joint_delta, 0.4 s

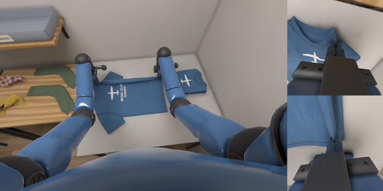R joints -4 32 70 0 -99 -86, 631 -179 838, 5 0 -100, 100 1 5, 4. L joints 4 32 71 0 -99 86, 631 255 840, 5 0 -100, 100 1 5, 7. Torso joints 655. Base. Camera 95 -7 1563, 48 -5 -87, -11 -99 0

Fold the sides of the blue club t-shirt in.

R500485637498443498498 L502487633503442500501 B500500500
